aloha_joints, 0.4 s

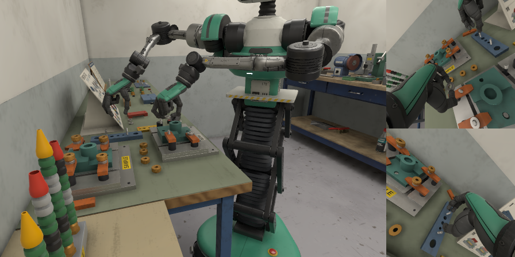R joints 56 103 -73 123 47 -57 80, 381 -479 130, 0 0 -100, 77 -64 0, 38, tips 15 20 124, 24 73 126, 6 74 126, -10 40 66, -22 39 59. L joints 77 -4 -91 87 46 -66 55, 385 -242 131, 0 -1 -100, -73 68 0, 10, tips 17 -29 106, 18 -64 108, 6 -45 62, -10 -43 56, -22 -42 51. Torso joints 345. Base. Camera 1059 209 381, -84 -43 -33, -46 89 -1
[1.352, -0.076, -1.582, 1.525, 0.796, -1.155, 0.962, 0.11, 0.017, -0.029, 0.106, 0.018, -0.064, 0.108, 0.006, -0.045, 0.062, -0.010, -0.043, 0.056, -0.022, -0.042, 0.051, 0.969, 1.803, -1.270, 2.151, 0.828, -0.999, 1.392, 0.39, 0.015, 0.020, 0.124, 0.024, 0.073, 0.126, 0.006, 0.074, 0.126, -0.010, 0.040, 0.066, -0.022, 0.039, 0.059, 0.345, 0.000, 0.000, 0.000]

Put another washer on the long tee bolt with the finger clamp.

[1.336, -0.073, -1.595, 1.524, 0.778, -1.143, 0.969, 0.00, 0.017, -0.033, 0.104, 0.019, -0.057, 0.104, 0.006, -0.045, 0.062, -0.011, -0.044, 0.055, -0.021, -0.041, 0.051, 0.969, 1.803, -1.270, 2.153, 0.827, -1.001, 1.394, 0.39, 0.015, 0.020, 0.124, 0.024, 0.073, 0.126, 0.006, 0.074, 0.125, -0.010, 0.040, 0.066, -0.021, 0.038, 0.059, 0.345, 0.000, 0.000, 0.000]
